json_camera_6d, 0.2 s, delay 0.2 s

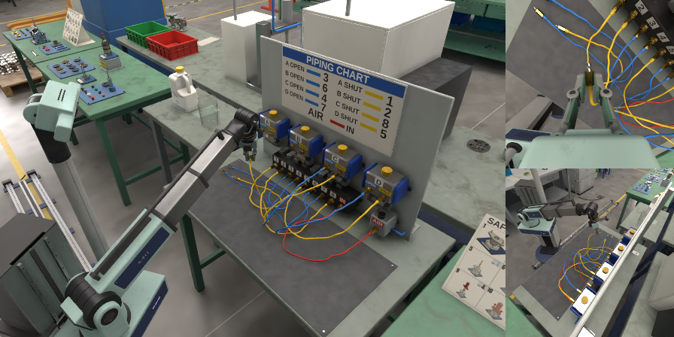R -9 -49 1539, 7 60 79, 99 3 -10, 14. Base. Camera 1125, -4 -79 -61
{"arm": {"position": [-0.009, -0.049, 1.539], "rotation": [0.085, -0.797, 0.598, 0.994, 0.028, -0.104], "gripper": 0.014}, "base": [0.000, 0.000, 0.000]}

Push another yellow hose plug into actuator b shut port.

{"arm": {"position": [0.064, -0.047, 1.488], "rotation": [0.424, -0.747, 0.512, 0.891, 0.242, -0.385], "gripper": 0.000}, "base": [0.000, 0.000, 0.000]}
